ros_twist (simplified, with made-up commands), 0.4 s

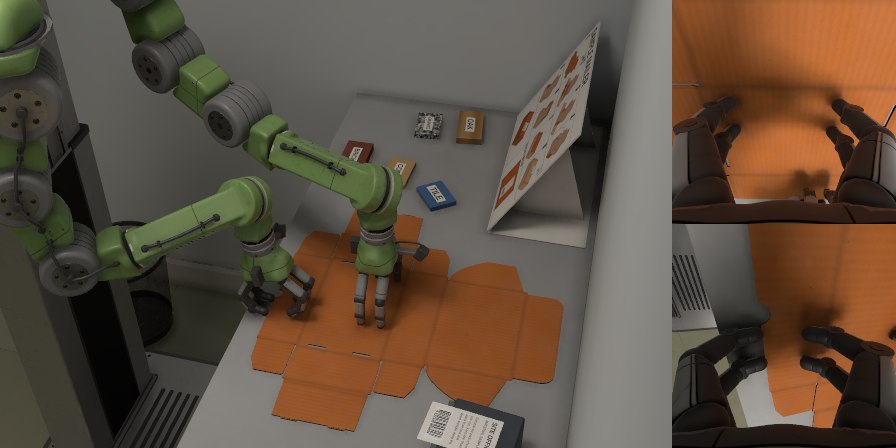R 379 -42 4, 19 0 -98, 98 1 19, 37, tips 18 -28 131, 18 26 131, -18 25 131, -18 -27 131. L 548 20 17, 1 0 -100, 0 -100 0, 106, tips 18 61 146, 18 -61 147, -18 -62 147, -18 62 146. Base. Camera 876 -1179 1253, -24 72 -65, 96 29 -4

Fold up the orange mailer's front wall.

right_twist: {linear: {x: 0.008, y: -0.001, z: 0.028}, angular: {x: 0.01, y: -0.14, z: 0.00}}
right_gripper: {position: 0.023}
right_thumb: {thumb_x: 0.000, thumb_y: 0.006, thumb_z: -0.003}
right_index: {index_x: 0.000, index_y: 0.000, index_z: 0.000}
right_middle: {middle_x: 0.000, middle_y: 0.000, middle_z: 0.000}
right_ring: {ring_x: 0.000, ring_y: 0.002, ring_z: -0.001}
left_twist: {linear: {x: 0.000, y: 0.000, z: 0.000}, angular: {x: 0.00, y: 0.00, z: 0.00}}
left_gripper: {position: 0.104}
left_thumb: {thumb_x: 0.000, thumb_y: 0.000, thumb_z: 0.000}
left_index: {index_x: 0.000, index_y: 0.000, index_z: 0.000}
left_middle: {middle_x: 0.000, middle_y: 0.000, middle_z: 0.000}
left_ring: {ring_x: 0.000, ring_y: 0.000, ring_z: 0.000}
cmd_vel: {linear: {x: 0.000, y: 0.000}, angular: {z: 0.000}}
